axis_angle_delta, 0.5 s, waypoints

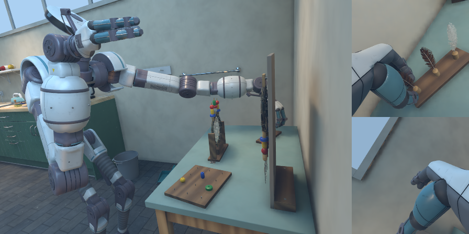R 740 -225 595, 73 68 3, 68 -73 -9, 119, tips 21 -14 152, 30 130 154, 6 130 155. L 895 645 63, 0 0 -100, -90 44 0, 26, tips 22 -35 154, 30 -81 155, 6 -81 154. Base. Camera 1161 -660 501, -58 77 -25, 81 57 -13

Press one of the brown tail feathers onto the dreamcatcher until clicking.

right position: 0.0 0.0 0.0; rotation: 0.38 -0.86 0.34 0.1; thumb: 0.0 0.0 0.0; index: 0.0 0.0 0.0; middle: 0.0 0.0 0.0
left position: 0.0 0.0 -2.5; rotation: 0.70 -0.70 0.13 0.3; gripper: 2.6; thumb: 0.0 0.0 -0.1; index: 0.0 0.0 -0.1; middle: 0.0 0.0 0.0
base: 0.0 0.0 0.0
